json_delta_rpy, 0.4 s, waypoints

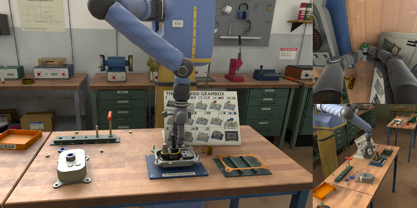R 665 -94 38, 5 0 -100, -100 1 -5, 10, tips 0 -17 177, 15 15 178, -15 16 178. Base. Camera 1659 -272 552, -95 6 -31, 6 100 2

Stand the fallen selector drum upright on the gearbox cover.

{"arm": {"position": {"x": -0.3, "y": -37.6, "z": -0.7}, "grip": 0.06, "thumb": {"thumb_x": 0.0, "thumb_y": 0.9, "thumb_z": -0.3}, "index": {"index_x": 0.0, "index_y": 0.0, "index_z": 1.0}, "middle": {"middle_x": 0.0, "middle_y": -0.5, "middle_z": -0.2}}}
